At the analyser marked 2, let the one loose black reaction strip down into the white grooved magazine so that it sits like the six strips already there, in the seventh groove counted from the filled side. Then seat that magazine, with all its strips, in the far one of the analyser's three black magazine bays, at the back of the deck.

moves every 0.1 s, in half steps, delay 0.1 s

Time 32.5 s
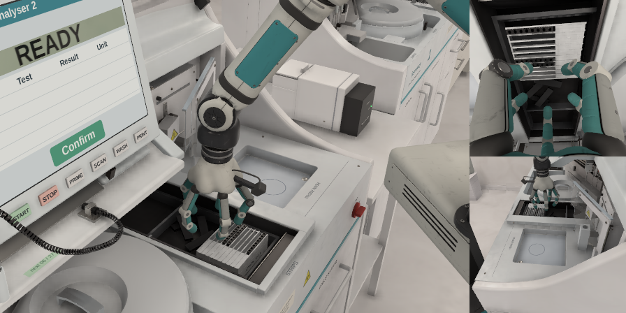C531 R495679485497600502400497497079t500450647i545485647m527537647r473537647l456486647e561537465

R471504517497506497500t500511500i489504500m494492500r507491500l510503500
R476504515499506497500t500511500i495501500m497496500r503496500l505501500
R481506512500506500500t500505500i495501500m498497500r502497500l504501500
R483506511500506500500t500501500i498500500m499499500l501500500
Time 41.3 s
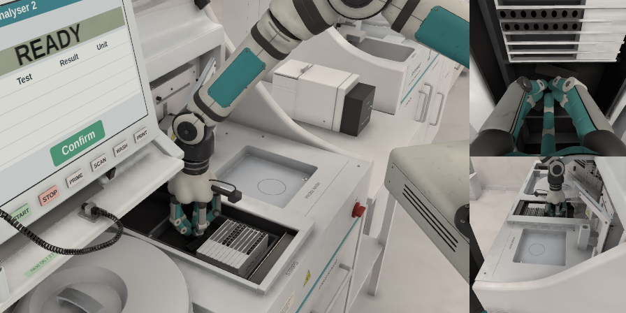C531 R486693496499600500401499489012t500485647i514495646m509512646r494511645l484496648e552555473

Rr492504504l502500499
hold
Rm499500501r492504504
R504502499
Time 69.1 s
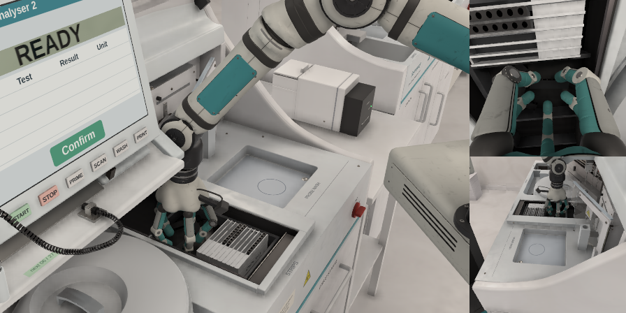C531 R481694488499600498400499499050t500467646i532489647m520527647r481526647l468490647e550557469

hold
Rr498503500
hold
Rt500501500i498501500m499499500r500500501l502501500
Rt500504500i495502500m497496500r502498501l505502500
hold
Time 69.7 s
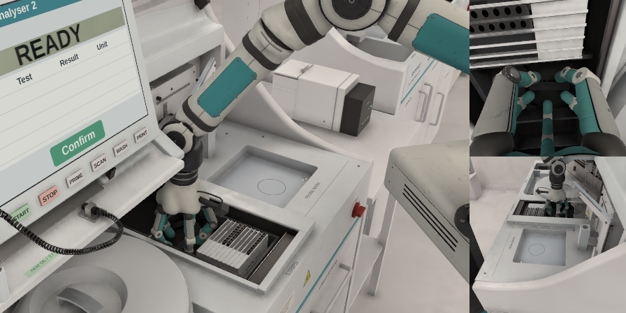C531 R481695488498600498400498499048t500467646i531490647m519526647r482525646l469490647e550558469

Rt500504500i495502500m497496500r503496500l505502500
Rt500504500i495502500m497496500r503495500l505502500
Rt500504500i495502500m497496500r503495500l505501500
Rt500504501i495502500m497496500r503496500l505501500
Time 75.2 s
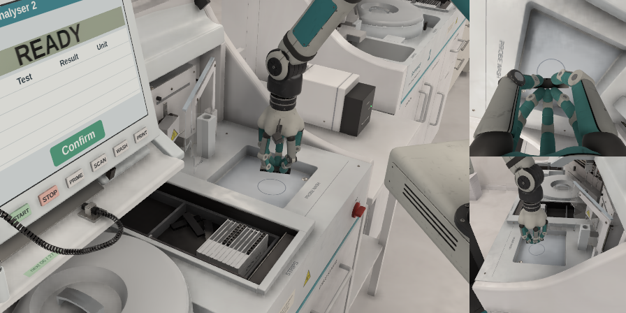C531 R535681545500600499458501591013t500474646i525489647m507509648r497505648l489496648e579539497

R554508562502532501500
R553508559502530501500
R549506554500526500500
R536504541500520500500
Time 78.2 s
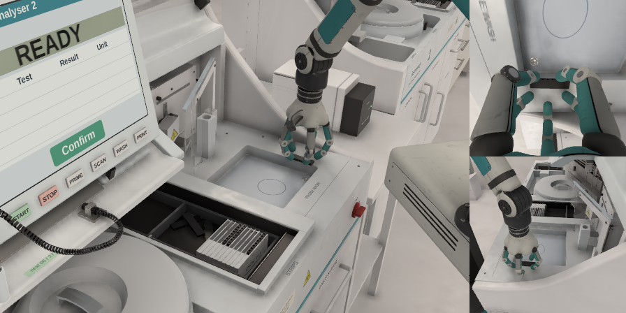C531 R552685563500600499490501599054t500465646i533489647m521528647r479528646l467490646e587544509

R495476485
R486478474500498500500
R485484471500492500500
R490488475500480500500
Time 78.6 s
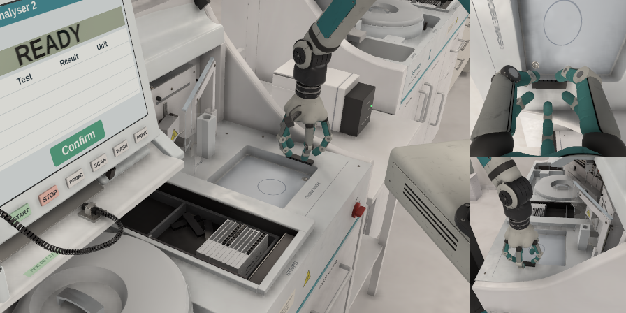C531 R549681560500600499488501599054t500465646i533489647m521528647r479528646l467490646e587541506

R495492485499458502500
R500496494499436502500
R501498498502420501500
R501498498502410501500
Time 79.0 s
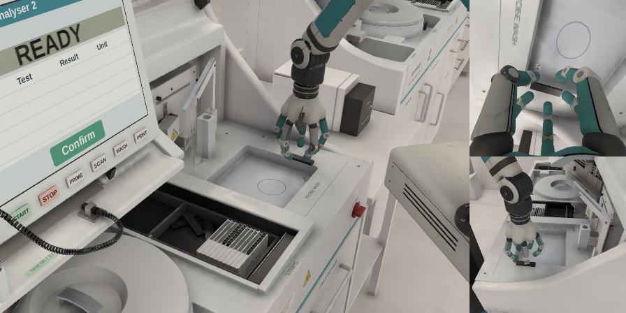C531 R548680557500600500452500588054t500465646i533489647m521528647r479528646l467490646e587539504

R501498498500406500500
R501496498500404500500
R501496498500404500500
R501498498500406500500
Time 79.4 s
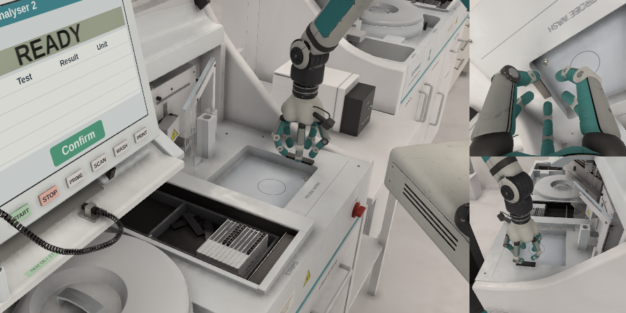C531 R547679557500600500406500533054t500465646i533489647m521528647r479528646l467490646e587539504

R501498498500406500500
R501498498500406500500
R501496498500406500500
R501496498500410500500
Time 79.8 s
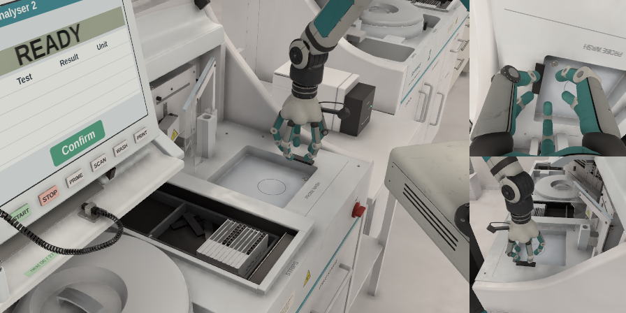C531 R547679557500600500407500462054t500465646i533489647m521528647r479528646l467490646e586539504

R501498498501420503500
R501498498501434503500
R501498498500454500500
R501498498500472500500
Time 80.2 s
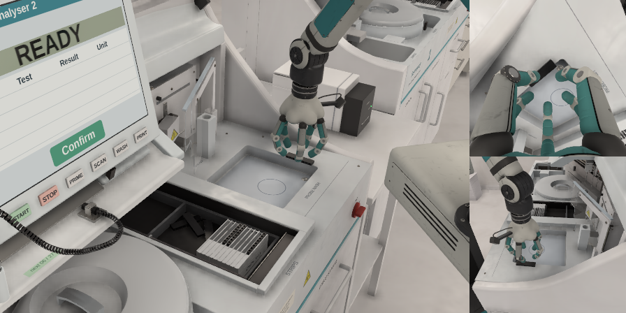C531 R547679557499600500442500418054t500465646i533489647m521528647r479528646l467490646e586539503

R503498499500486500500
hold
hold
hold
R505502504510500495500
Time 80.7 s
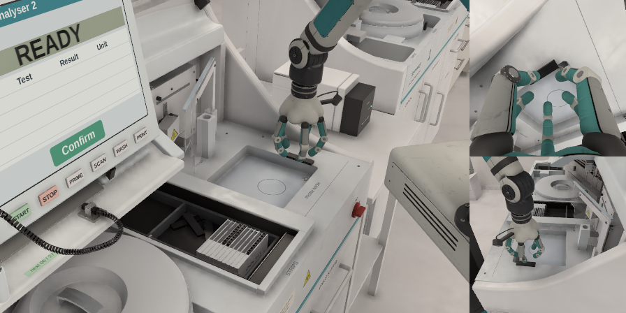C531 R547679557500600500450500413054t500465646i533489647m521528647r479528646l467490646e586539503

R509506510519500488500
R511508510524500485500
R512510513527502484500
R510512512529502485500
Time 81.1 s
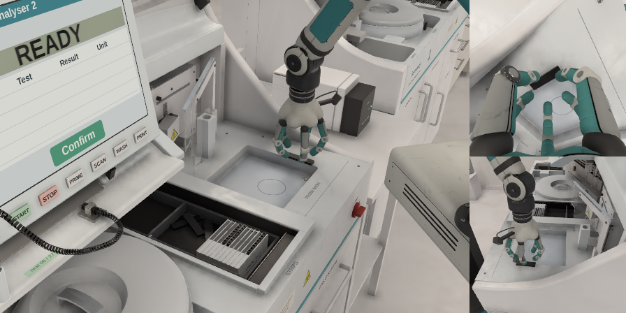C531 R548681559507599512451514414054t500465646i533489647m521528647r479528646l467489646e584539502

R509512512529500485500
R505508504529500483500
R501504496529500483500
R500504494529500483500
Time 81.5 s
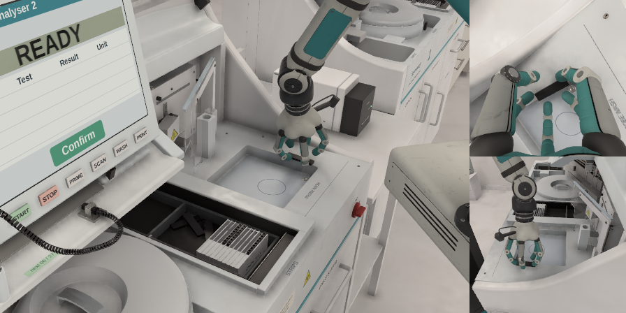C531 R550683562519593532453537420054t500465646i533489647m521528647r479528646l467489646e578541499

R500506494529500485500
R498506493529500485500
R498504493527500484500
R498504495524500487500
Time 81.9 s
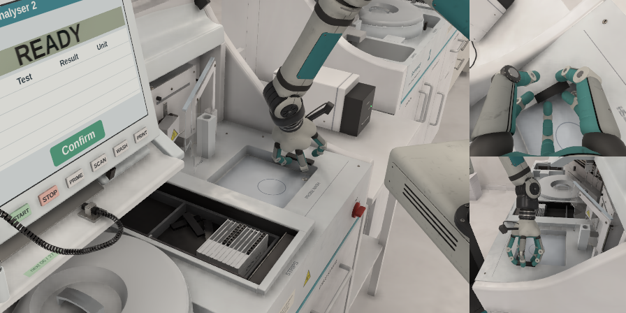C531 R550685562530581551460559430054t500465646i533489647m521528647r479528646l467489646e571546496

R499504496519500490500
R503508497
R503508497503500499500
R504506499
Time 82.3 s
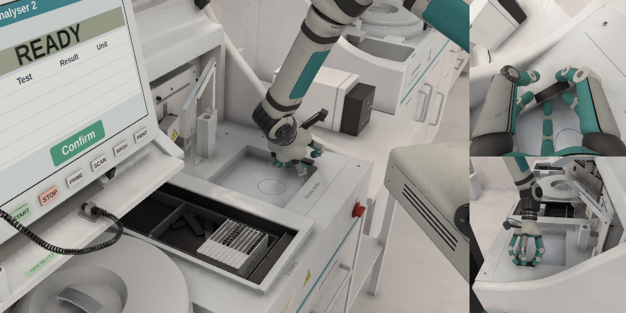C531 R549686561535571561465571439054t500465646i533489647m521528647r479528646l467489646e565551494

R503500499
hold
hold
Rt500501500i499501500m499499500r500499500l501500500
Rt500504500i495502500m497496500r502497500l504501500
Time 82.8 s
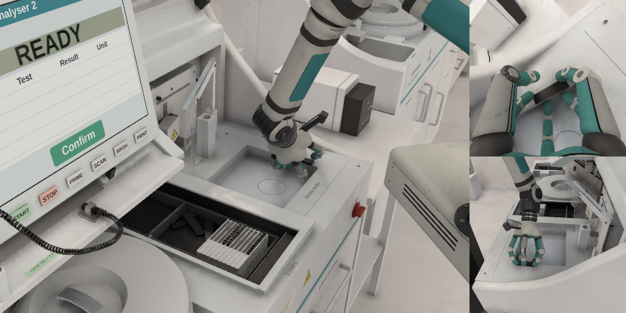C531 R549687561535571561465571439054t500465646i533489647m521528647r479528646l467489646e565552494

hold
Rt500504500i495502500m497496500r503497500l504501500
Rt500504500i495502500m497496500r503497500l504501500
Rt500504500i495502500m497496500r503497500l504501500
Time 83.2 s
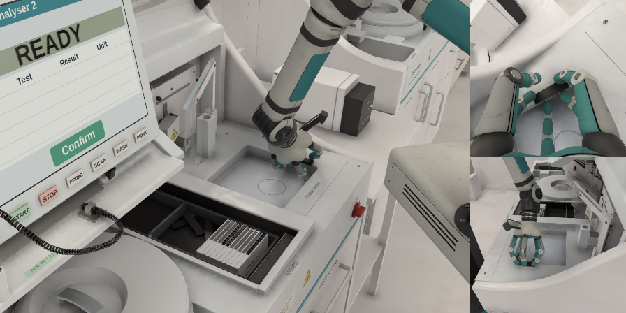C531 R549687561535571561465571439045t500470646i528491647m518524647r482525646l471491646e565552494

Rt500504500i495501500m499500500r502496500l504501500
Rt500504500i495501500r502496500l504502500
Rt500504500i495501500m500500499r502496500l504502500
Rt500504500i495502500m501500500r499500500l505502500
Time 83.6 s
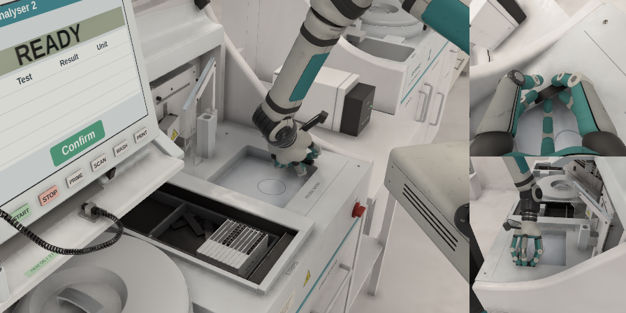C531 R549687561535571561465571439038t500475646i523492647m516523647r484522647l475492647e565552494

Rt500504500i495502500l505501500
Rt500504500i495502500l505501500
Rt500504500i494502499l505501500
Rt500504500i494502499l505502500
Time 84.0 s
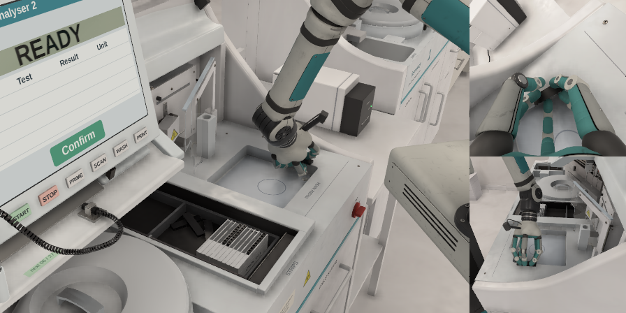C531 R549687561535571561465571439036t500480646i517494647m517523647r484523647l481494647e565552494

Rt500504500i494503499l505502500
Rt500504500l505502500
Rt500504500i495503500l506502499
Rt500504500i495503500l506503499
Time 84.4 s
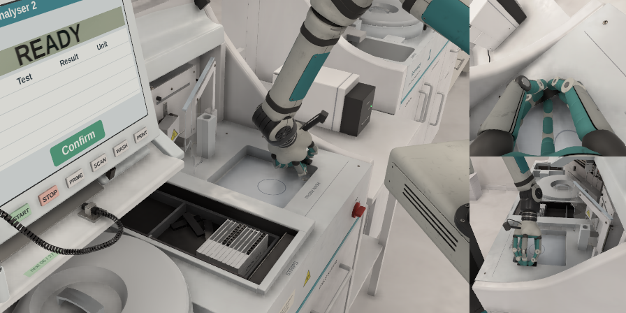C531 R549687561535571561465571439033t500485646i512495647m517524647r484523647l485494647e565552494

Rt500504500i494503499l506503499
Rt500505500i492504501l506503500
Rt500505500l506503500
Rt500506499l508504501
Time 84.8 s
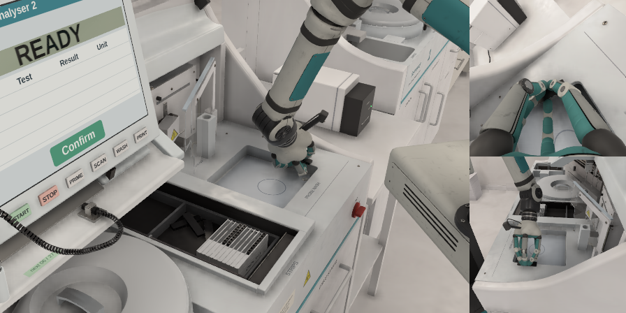C531 R549686561536570561465571439031t500487648i509496650m517524647r483523647l489495649e565552494

Rt500508499
Rt500506497i491504496m497497499r502497499l509504496
Rt500508496i488505495m496494498r504495498l511504495
Rt500508495i487505494m495494498r504494498l511504495
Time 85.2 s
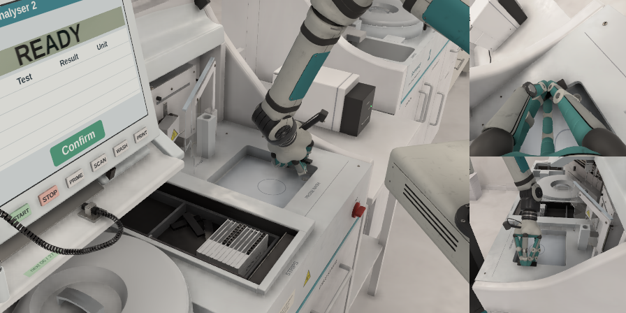C531 R549686561536570562465571439029t500489649i509497651m517523647r483523647l492497651e565552494

Ri488505494
Rt500507496i489505495m497495498l510505495
Rr503495498l510505495
Ri490506495
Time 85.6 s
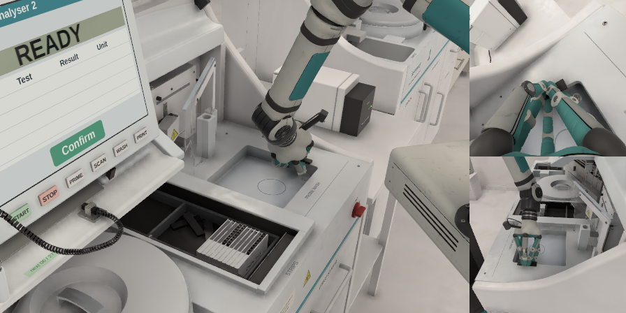C531 R549686561536570562465571439028t500488649i507497651m515522647r484522646l493497651e565552494

Rt500507496
Ri490506495l509506495
Rt500506496
Ri491506495
Rl508506496
Rt500506496
Ri492507495
hold
